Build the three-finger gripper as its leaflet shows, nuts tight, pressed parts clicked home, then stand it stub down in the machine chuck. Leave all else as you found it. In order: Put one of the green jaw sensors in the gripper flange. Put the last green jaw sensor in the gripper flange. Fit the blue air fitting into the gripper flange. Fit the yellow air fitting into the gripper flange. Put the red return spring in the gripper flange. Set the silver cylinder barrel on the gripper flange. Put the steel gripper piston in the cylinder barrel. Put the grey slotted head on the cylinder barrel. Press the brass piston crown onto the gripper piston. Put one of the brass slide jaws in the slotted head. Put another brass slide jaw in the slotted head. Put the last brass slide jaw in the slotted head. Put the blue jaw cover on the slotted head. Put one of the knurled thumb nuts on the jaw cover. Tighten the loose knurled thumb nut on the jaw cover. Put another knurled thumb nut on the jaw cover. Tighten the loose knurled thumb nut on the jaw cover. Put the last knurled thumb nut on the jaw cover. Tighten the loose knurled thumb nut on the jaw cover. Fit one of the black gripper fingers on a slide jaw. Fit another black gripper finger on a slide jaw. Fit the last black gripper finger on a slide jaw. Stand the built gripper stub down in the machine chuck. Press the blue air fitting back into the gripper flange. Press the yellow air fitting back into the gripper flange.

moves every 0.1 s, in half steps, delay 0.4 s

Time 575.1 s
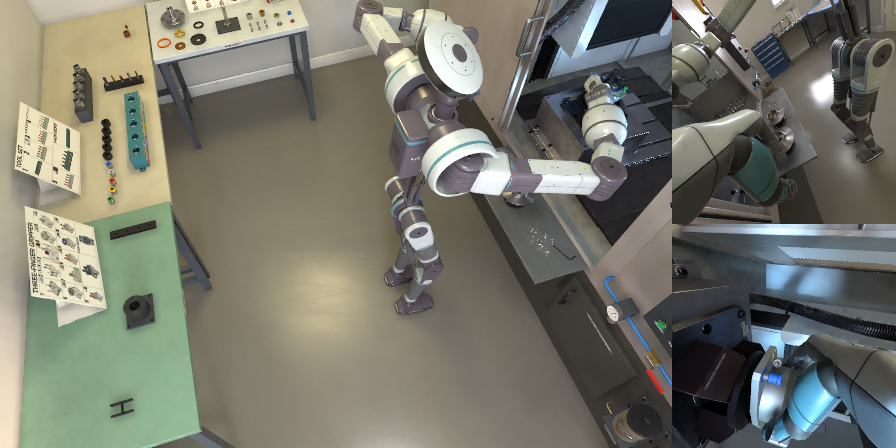C557 R767875655583545534463499593098t525502654i531619655m506620655e703833505 L628900681501600501465499594019t522469653i523415655m509445593e514821718

hold
hold
hold
L500500500
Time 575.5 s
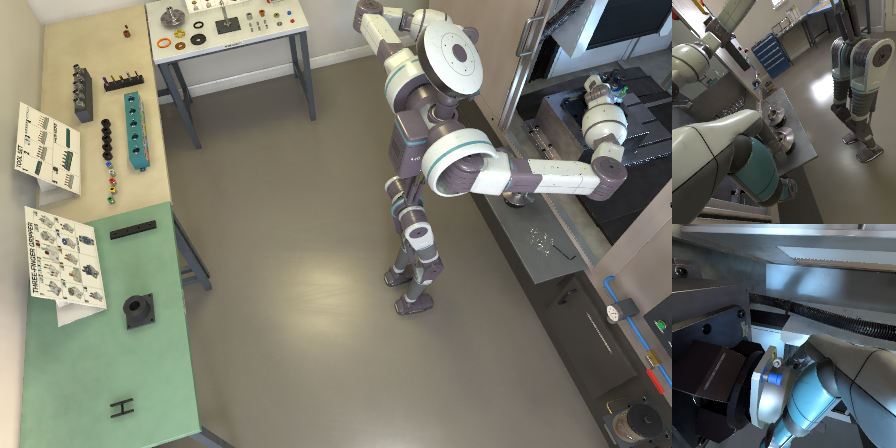C557 R767874655583545534463499593119t522488652i530629654m506630655e703833505 L628900681501600501465499594019t522469653i523415655m509445593e514821718

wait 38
R497498497
R487492494
R471478488
R458468482499498498500
R452468478
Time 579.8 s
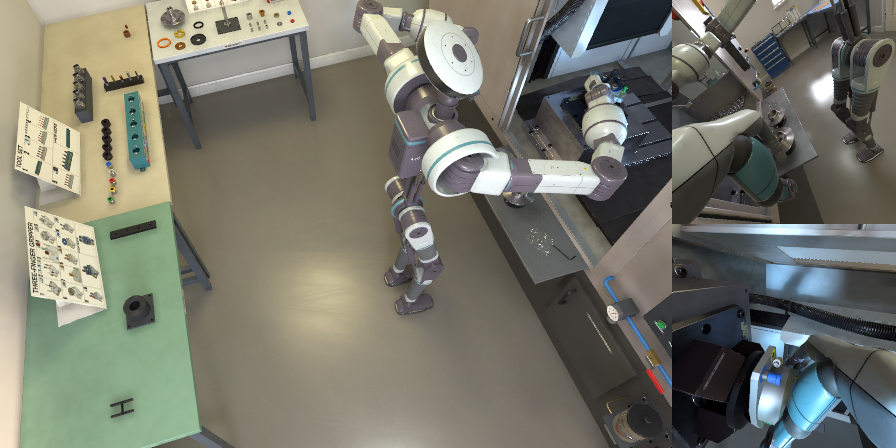C557 R767874655583545534463499593119t522487652i530629654m506630655e703833505 L628900681501600501465499594019t522469653i523415655m509445593e514821718

R451470481500500500500
R451474481
R452474483
R459476484
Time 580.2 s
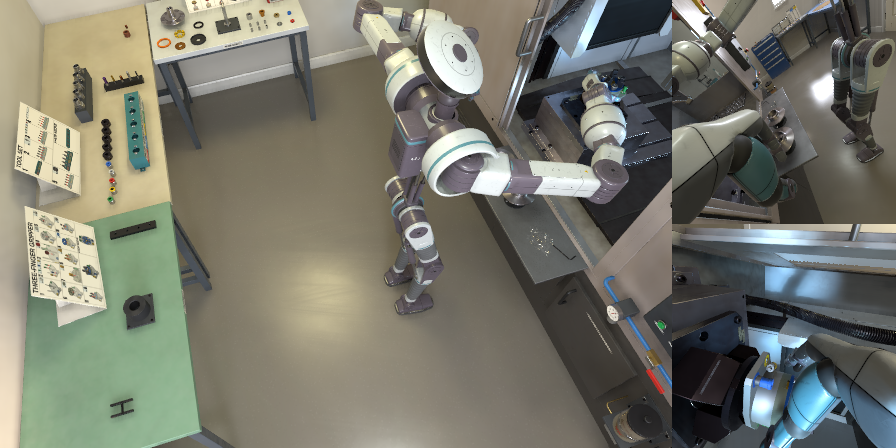C557 R762870653583545534462500593119t522487652i530629654m506630655e703833501 L628900681501600501465500594019t522469653i523415655m509445593e514821718

R466480486
R477486490
R485492495
R495496498
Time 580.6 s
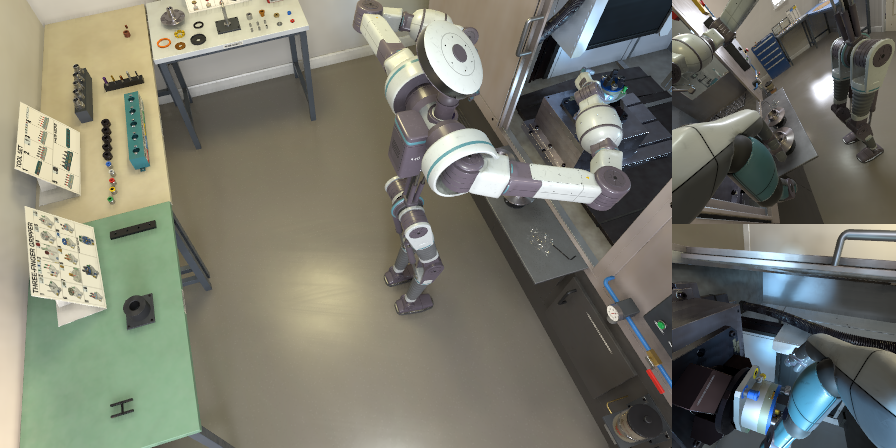C557 R751864649583545534462500593119t522486652i530629654m506630655e703833494 L628900681501600501465500594019t522469653i523415655m509445593e514821718

hold
hold
hold
hold
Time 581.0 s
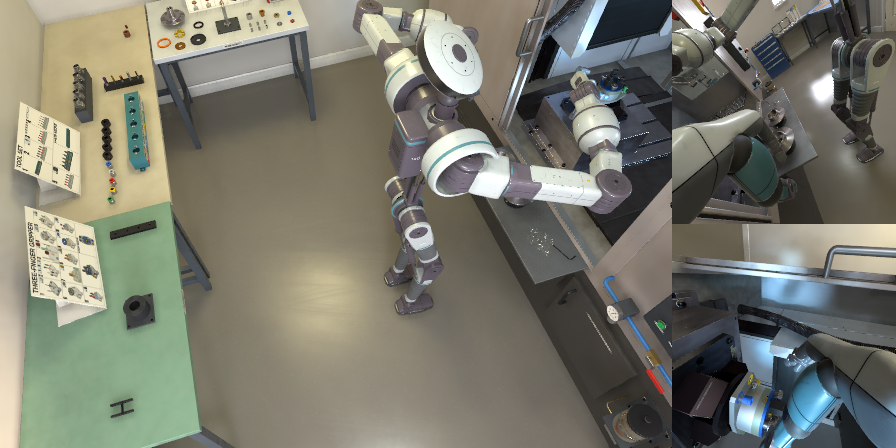C557 R746861646583545534462499593119t522487652i530629654m506630655e703833492 L628900681501600501465499594019t522469653i523415655m509445593e514821718

Ri498500500m500487500
Ri496500499m500456489
Ri493500499m502434462
Ri494501499m503442447
Rm504470457
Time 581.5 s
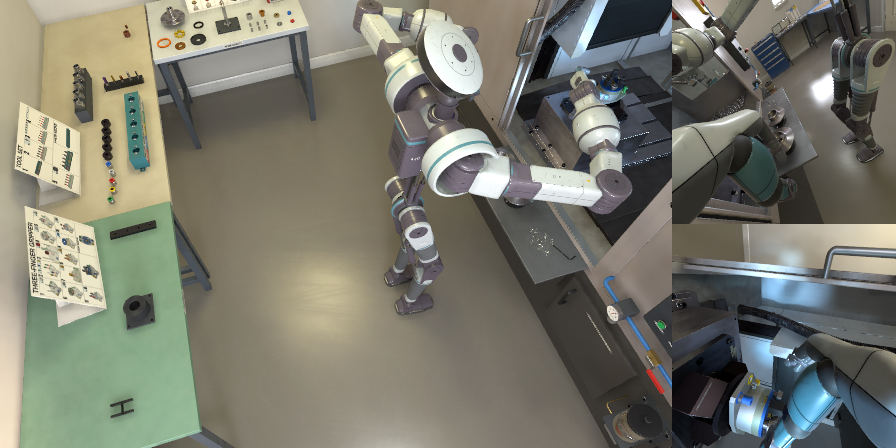C557 R746861646583545534462500593119t522487652i530629654m506630655e703833491 L628900681501600501465499594019t522469653i523415655m509445593e514821718

Rm501491479
Rm500497491
Rm500499493
hold
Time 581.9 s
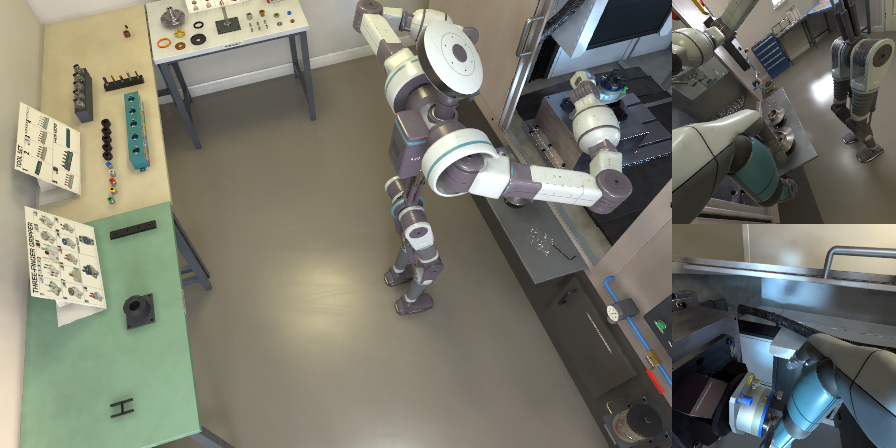C557 R746861646583545534462499593086t522487652i523627654m508559611e703833491 L628900681501600501465499594019t522469653i523415655m509445593e514821718

R500500500499502503500t500508501i500497501
R502502499498506505500t500511502i500494502
R503502497496512510500t499513501i499491502
R507502495493518516500t499511500i499490501
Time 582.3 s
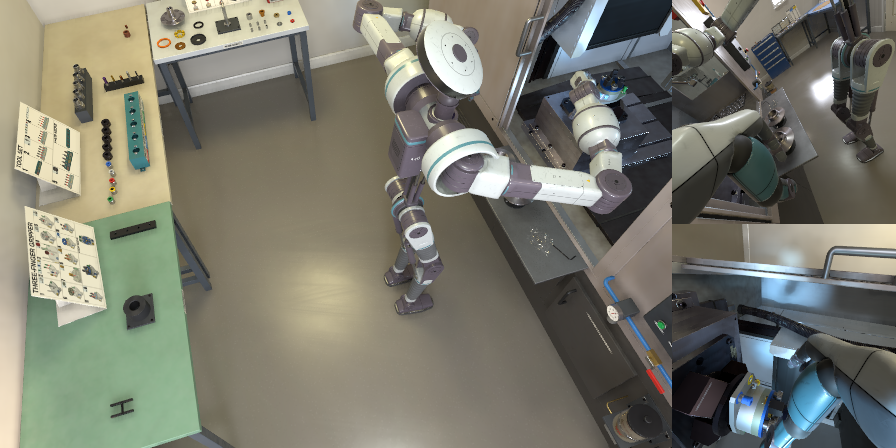C557 R746861646583545534462500593085t522487652i522630653m508554595e703833491 L628900681501600501465499594019t522469653i523415655m509445593e514821718

R507500495493522520500t500510500i500490500
R507504495494524522500t500510500i500490500
R509504494496524521500t500511500i500490500e502486527
R510502494496524523500t500511500i500490500
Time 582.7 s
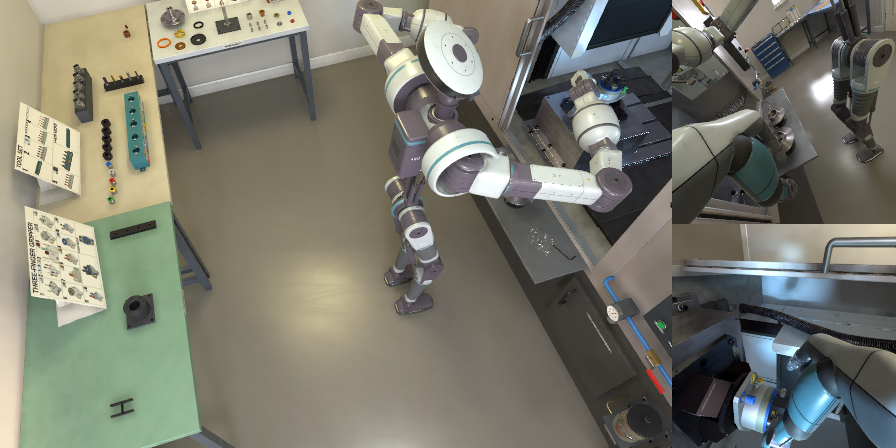C557 R746861645582550528468500595069t521499654i521621655m508554593e703832493 L628900681501600501465499594019t522469653i523415655m509445593e514821718

R510498494498524522500t500510500i500490500
R510502492498524522500t500509500i500490500
R510504492498524522500t500507500i500490500
R510502494500524522500t500499500i500498500
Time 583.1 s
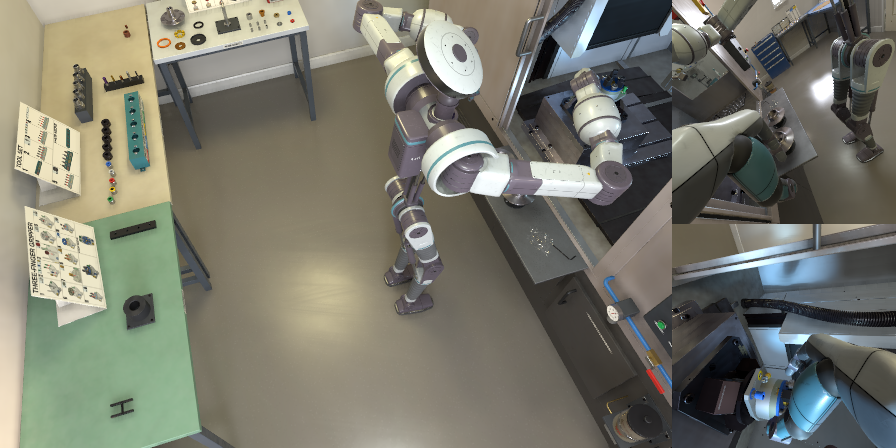C557 R748863644577563512485500599049t521512653i521608655m508554593e704830498 L628900681501600501465499594019t522469653i523415655m509445593e514821718

R510504494500524522500t500510499i501489499m500500497
R512504491500524522500t500499500i500497500m500501500
R510504492502524521500t500501500
R509502494503520518500t500498500i500501500m500500501
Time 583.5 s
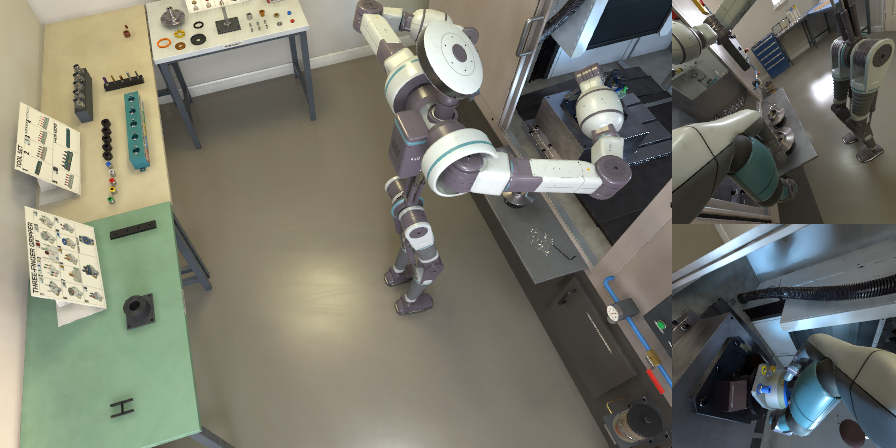C557 R750863641566575499502499600033t521522653i521596655m509554593e704828503 L628900681501600501465499594019t522469653i523415655m509445593e514821718

R509502494503516514500
R507500495504512509500
R503500497502508506500
hold
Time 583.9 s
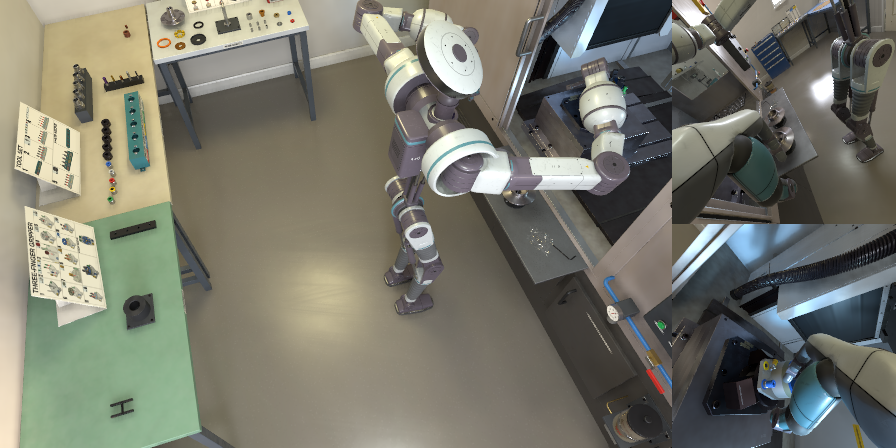C557 R751865639553584490520500598030t521523653i522592655m509555593e704828507 L628900681501600501465499594019t522469653i523415655m509445593e514821718

R500500500
R500500500500500500500
hold
R500502500
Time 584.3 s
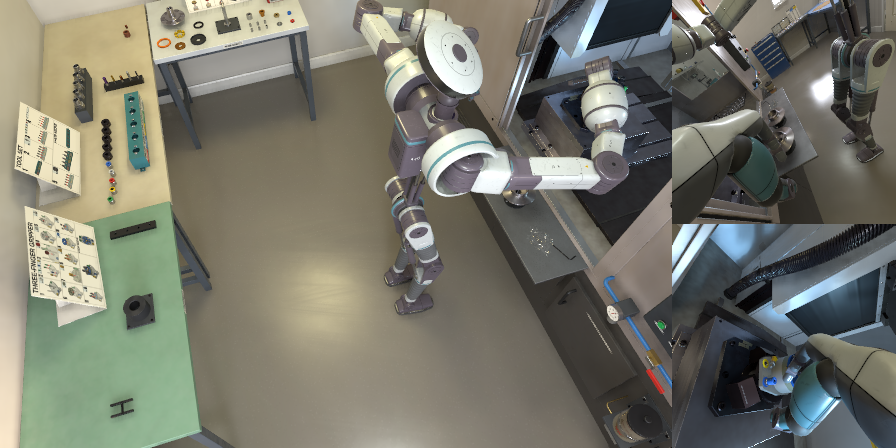C557 R752865638546588488527499596029t521524653i522592655m509554592e704829508 L628900681501600501465499594019t522469653i523415655m509445593e514821718

R500506500
R500510500
R500512500
R500512500
R500510500
R500508500
R500508500
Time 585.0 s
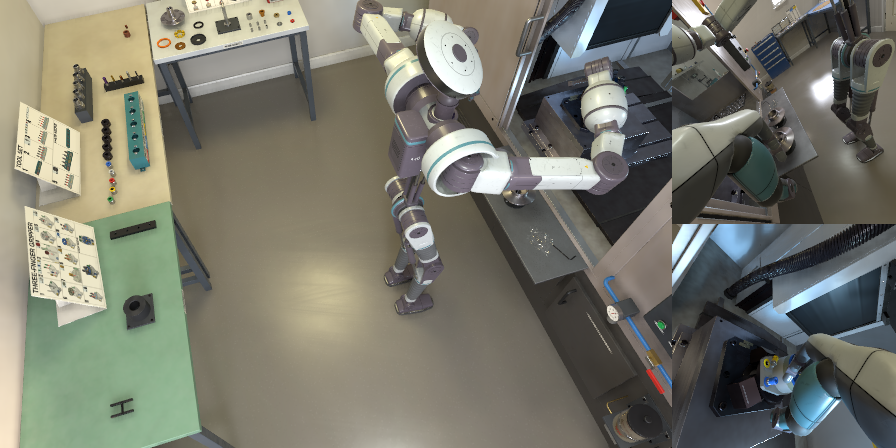C557 R752866638546588488527499596029t521524653i522592655m509554592e704830508 L628900681501600501465499594019t522469653i523415655m509445593e514821718

R500508500e500496500
R500506500
R500504500
R500506500
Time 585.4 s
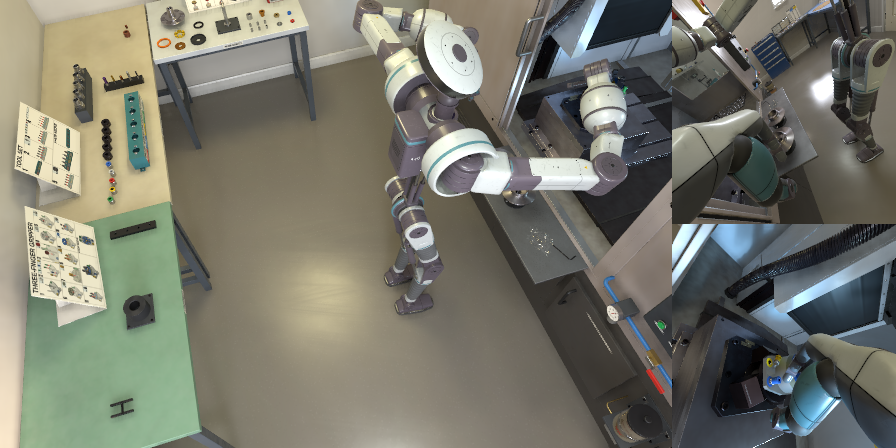C557 R752868638546588488527499596029t521524653i522592655m509554592e704831508 L628900681501600501465499594019t522469653i523415655m509445593e514821718

R500506500
R500506500
R500506500
R500504500
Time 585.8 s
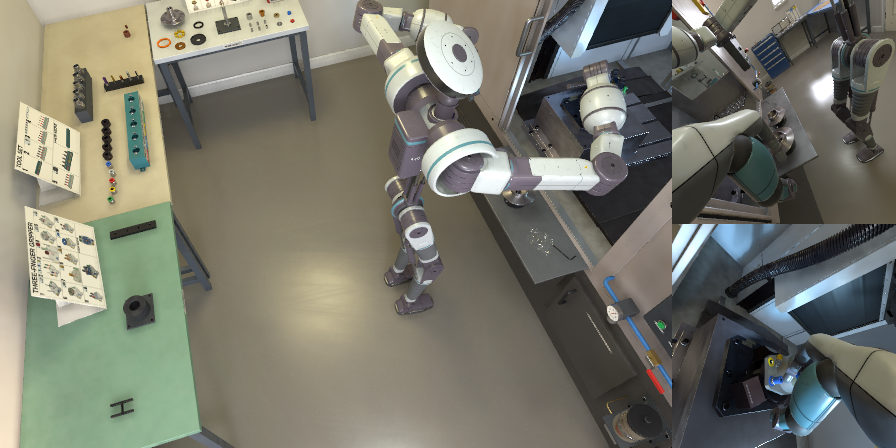C557 R752870638546588488527499596029t521524653i522592655m509554592e704831508 L628900681501600501465499594019t522469653i523415655m509445593e514821718

R500504500
R500506500
R500506500
R500504500
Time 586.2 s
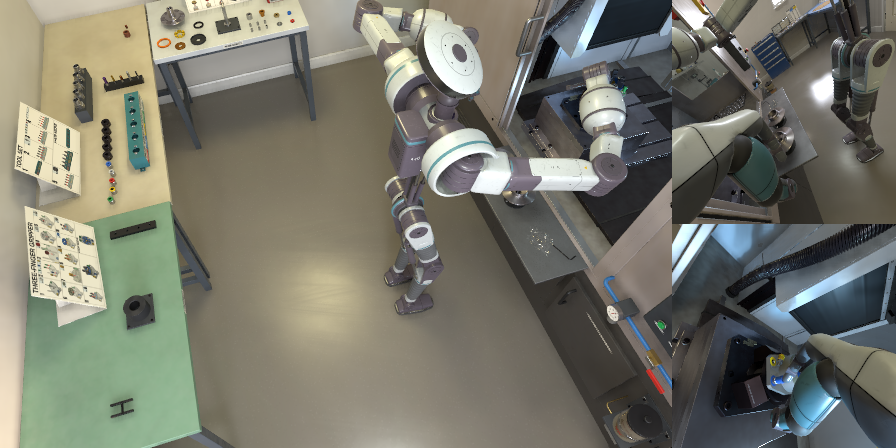C557 R752871638546588488527499596029t521524653i522592655m509554592e703832508 L628900681501600501465499594019t522469653i523415655m509445593e514821718

R500506500i500501500
R500508500
R500508500i500501500
R500510500
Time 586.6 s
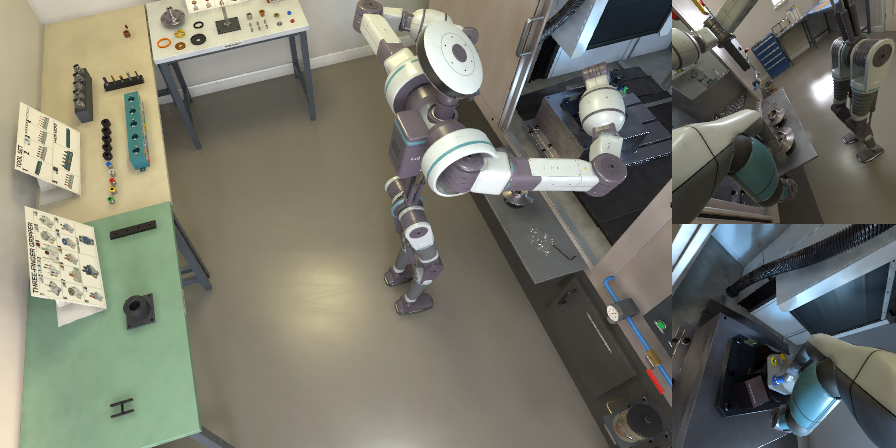C557 R752872638546588488527499596029t521524653i522592655m509554592e703832508 L628900681501600501465499594019t522469653i523415655m509445593e514821718

R501510502i500502500
R501500502500500500500
R503488501498500501500i499503501
R503488501
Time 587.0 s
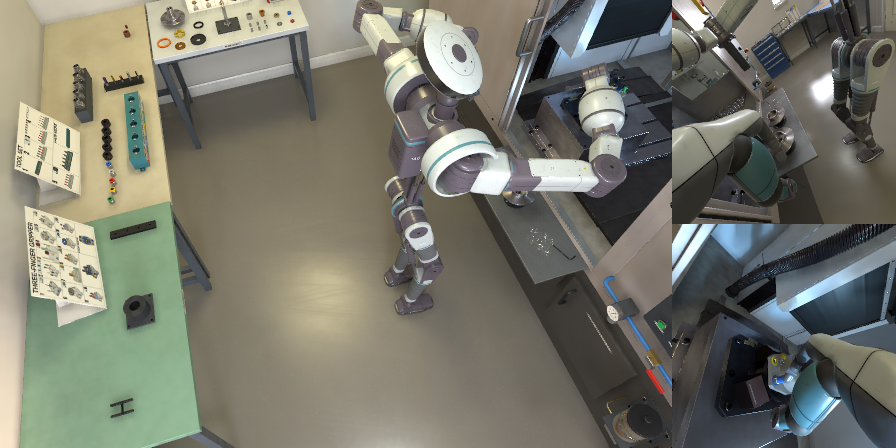C557 R752872638546588488527499596029t521524653i522591654m509554592e703832508 L628900681501600501465499594019t522469653i523415655m509445593e514821718

hold
Ri500499500
hold
R500494500t500501500i500497499
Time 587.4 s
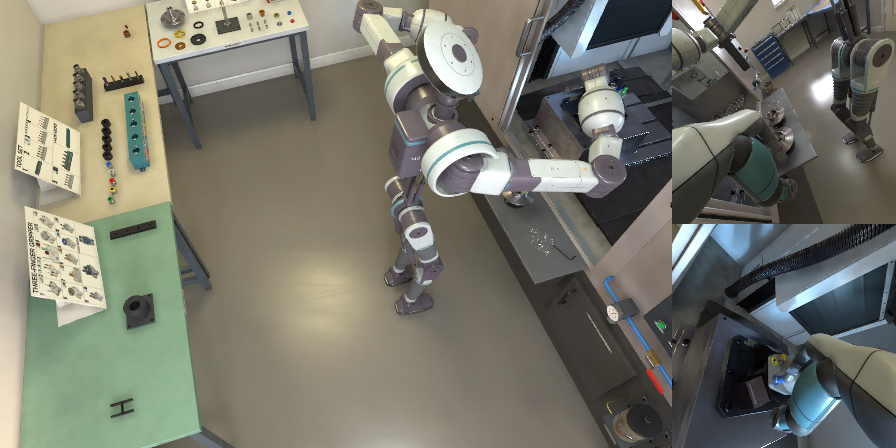C557 R752872638546588488527498596029t521524653i522593654m509554592e703833507 L628900681501600501465499594019t522469653i523415655m509445593e514821718

R498486501t500502500i500496499
R494484500499500498500t500500501i500498500
R490482506498498494500t500501500i500499500
R486480514496498491500t500505499i500495499m500500499
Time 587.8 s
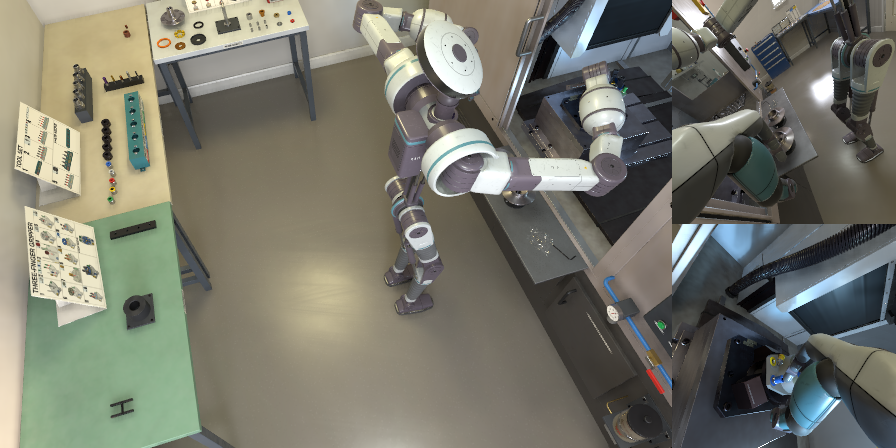C557 R752871639546588488527499596030t521524653i521593655m509554592e703832508 L628900681501600501465499594019t522469653i523415655m509445593e514821718

R488484529496498491500t500501500i500499500m500500501
R492494540496500491500i500501500m500500501
R497504542496500489500
R500504543497498488500t500499500
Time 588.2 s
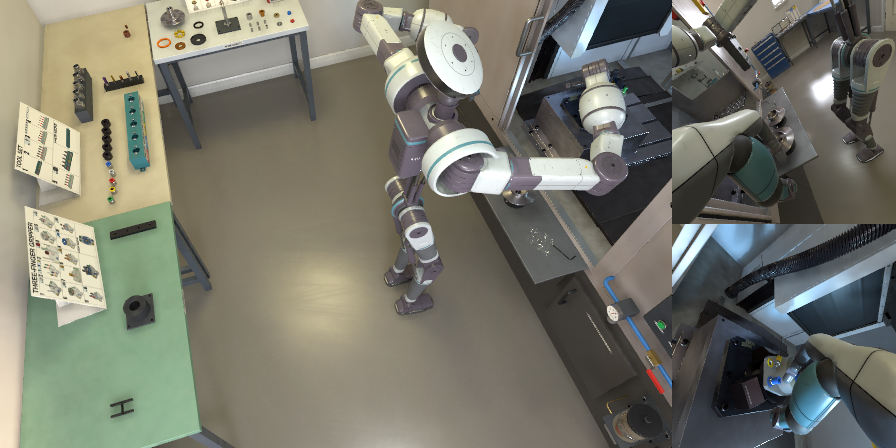C557 R751868639548587487527499596028t521525654i522591655m509554592e704830508 L628900681501600501465499594019t522469653i523415655m509445593e514821718

R499502541497498488500
R497502542496498489500e494490543
R499504541496498489500e494490543
R501508540498498490500e492496540
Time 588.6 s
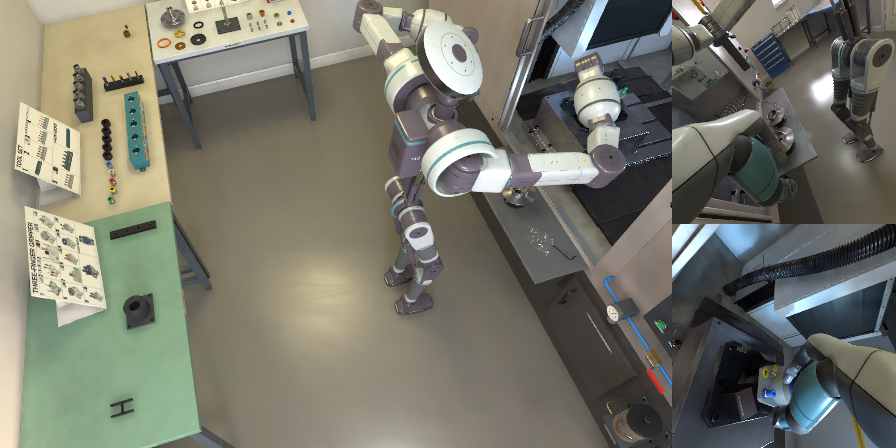C557 R750865646554583485526500597026t521526653i522590654m509554593e703829516 L628900681501600501465499594019t522469653i523415655m509445593e514821718

R505514535498498490500
R510518524499498492500
R509516512500500494500
R508514503500500494500
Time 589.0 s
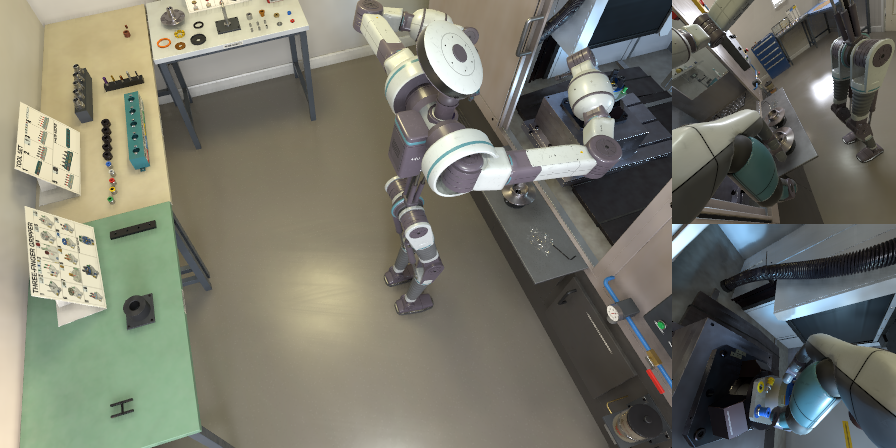C557 R750866655561578484525501597027t521525653i522591654m509554593e702827525 L628900681501600501465499594019t522469653i523415655m509445593e514821718

R504508500
hold
hold
hold
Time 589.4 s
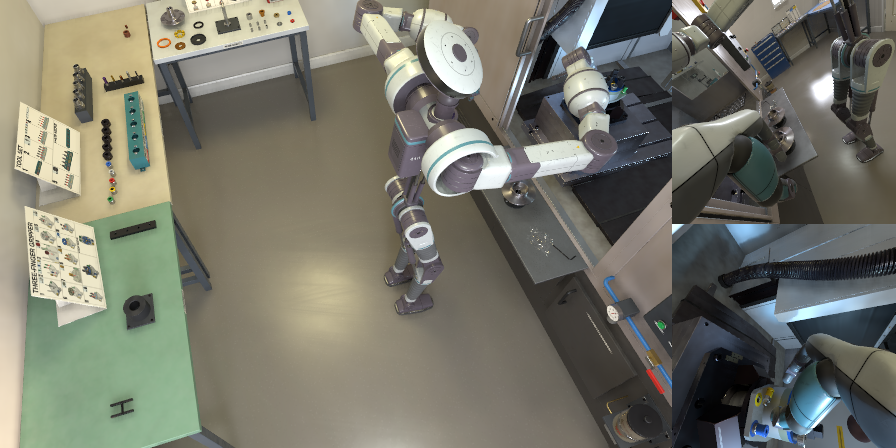C557 R752869660565574483524501597027t521525653i522591654m509554593e701828530 L628900681501600501465499594019t522469653i523415655m509445593e514821718

hold
R501504502
R503506503500498500500
R506510504
R505510502
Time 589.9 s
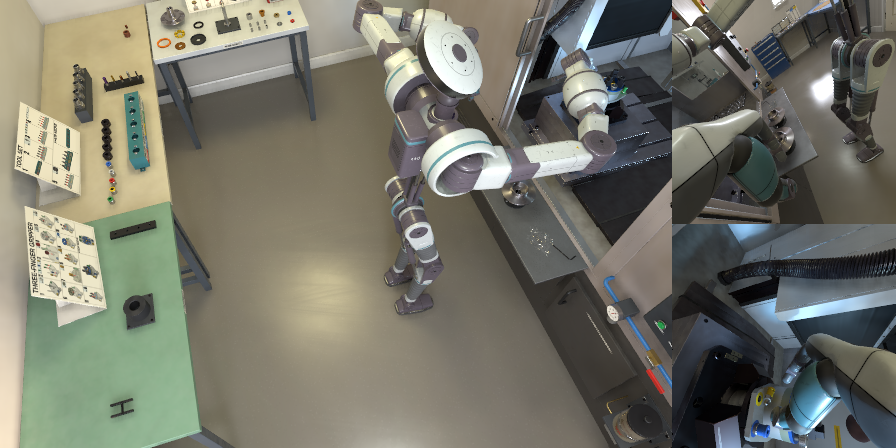C557 R752870660566573484524500597027t521525653i522591654m509554593e701829530 L628900681501600501465499594019t522469653i523415655m509445593e514821718

R505510502
R506510500
R506510500
R504510499
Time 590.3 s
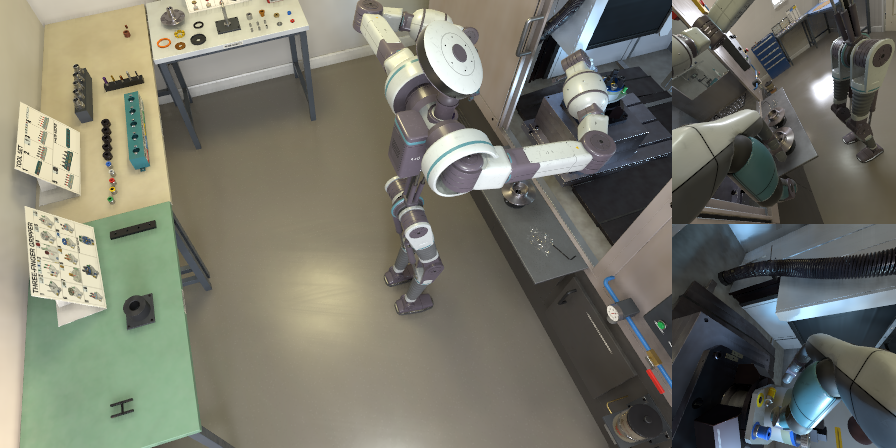C557 R753871661566573484523500597027t521525653i522591654m509554593e701830531 L628900681501600501465499594019t522469653i523415655m509445593e514821718

R504510499
R504510499
R502510499
R502510499
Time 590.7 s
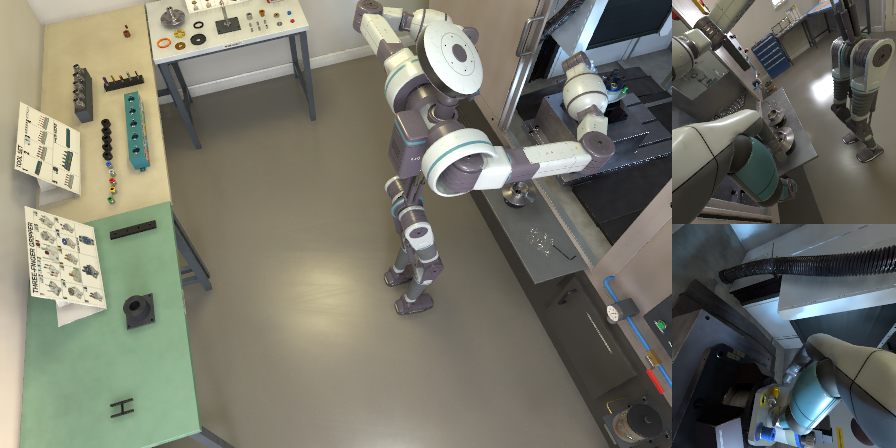C557 R754873661566573484523500597027t521525653i522591654m509554593e700831531 L628900681501600501465499594019t522469653i523415655m509445593e514821718

R502510499
R500506500
R500504500
R500504500
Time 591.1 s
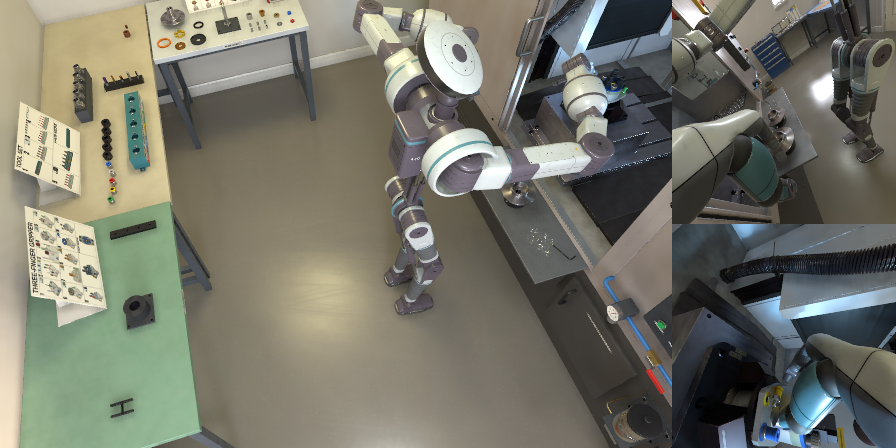C557 R755876661566573484523500597027t521525653i522591654m509554593e700832531 L628900681501600501465499594019t522469653i523415655m509445593e514821718

R500506500
hold
R500504500
R500504500
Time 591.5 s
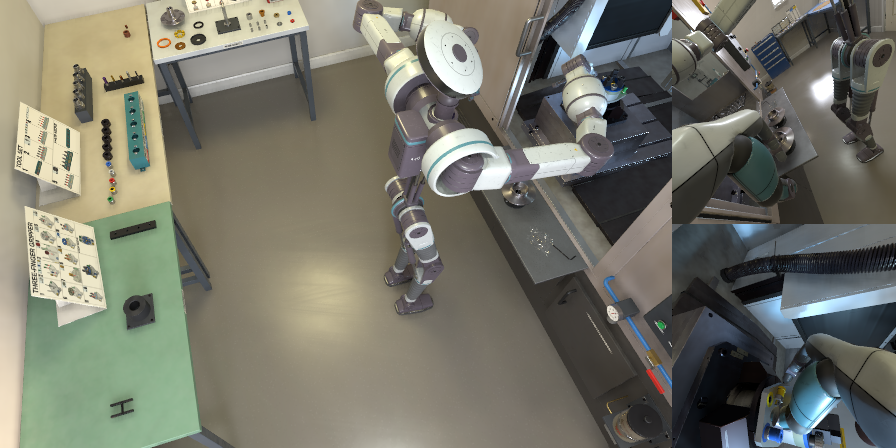C557 R755877661566573484523500597027t521525653i522591654m509554593e700833531 L628900681501600501465499594019t522469653i523415655m509445593e514821718

hold
R500486500
Rt502500500
Rt501500500
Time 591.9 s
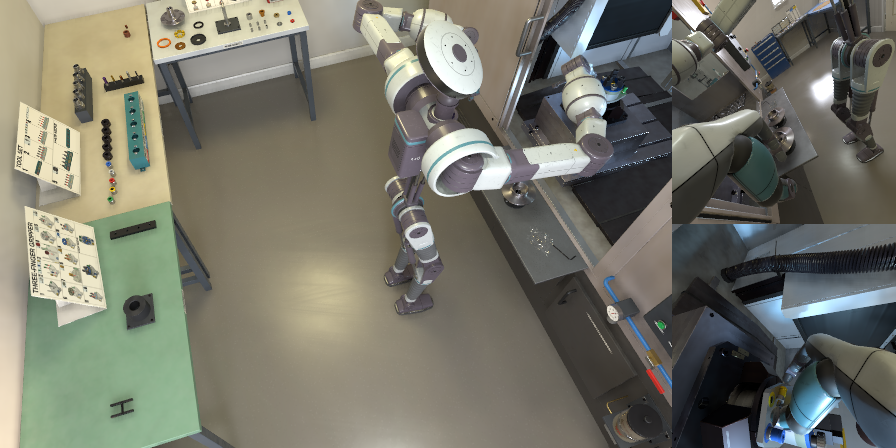C557 R755877661566573484523500597027t521525653i522591654m509554593e700833531 L628900681501600501465499594019t522469653i523415655m509445593e514821718

hold
hold
hold
R500492500
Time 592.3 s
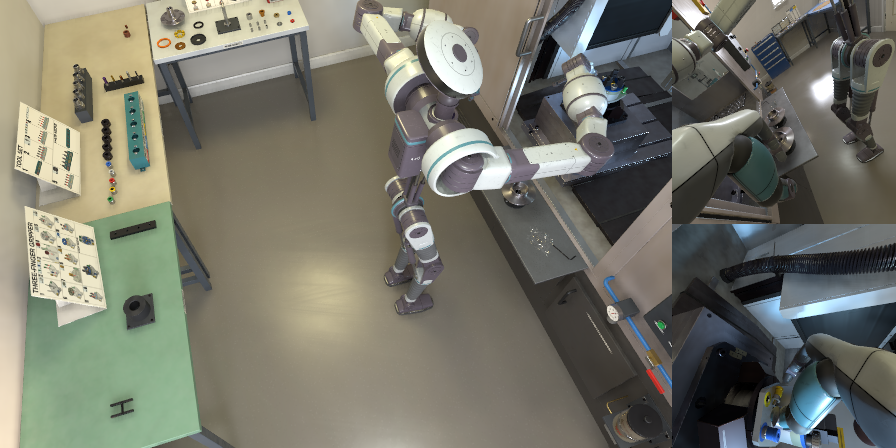C557 R755876661567573484523500597027t521525653i522591654m509554593e700833531 L628900681501600501465499594019t522469653i523415655m509445593e514821718

R500494500
R500500500
hold
R500504500
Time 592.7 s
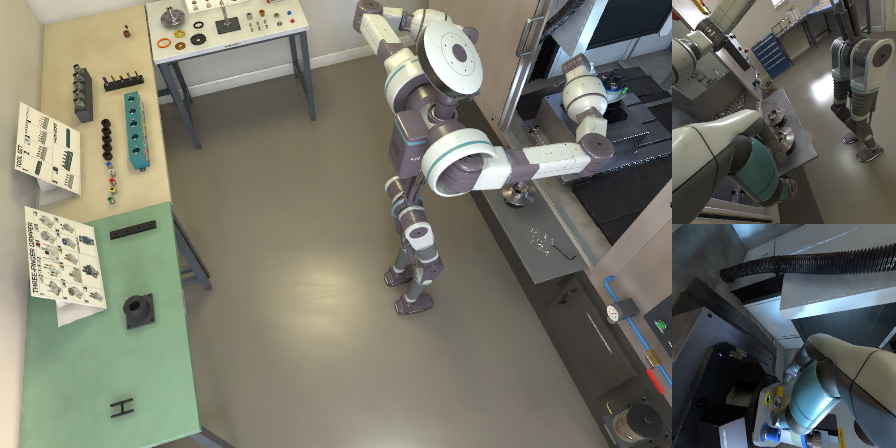C557 R755876661566573484523500597027t522525653i522591654m509554593e700833531 L628900681501600501465499594019t522469653i523415655m509445593e514821718

R501502502
hold
hold
hold
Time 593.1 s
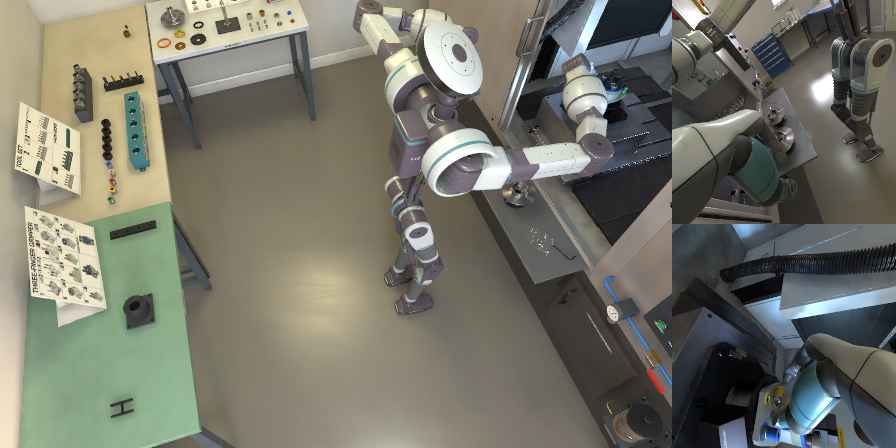C557 R755876661566573484523500597027t522525653i522591654m509554593e700833531 L628900681501600501465499594019t522469653i523415655m509445593e514821718

R499502498
R499506498
R499508498
R500506500
R500504500
hold
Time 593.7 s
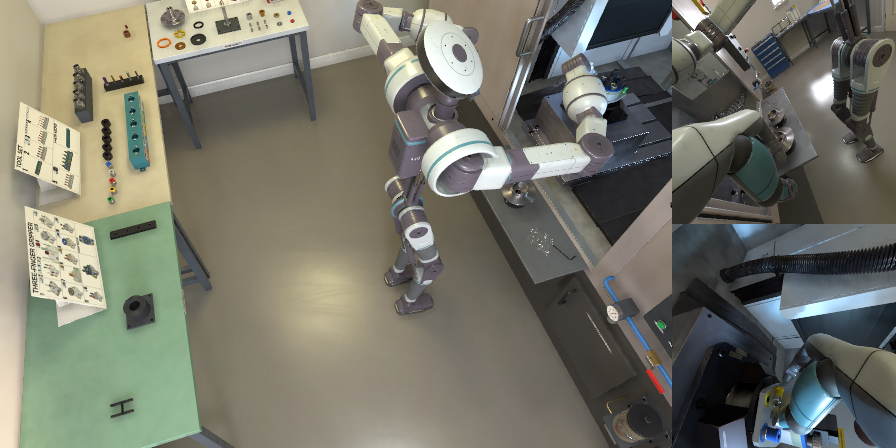C557 R755876661566573484523500597027t522525653i522591654m509554593e700833531 L628900681501600501465499594019t522469653i523415655m509445593e514821718

hold
hold
Rt500504500i500498500
Rt500507500i501494500
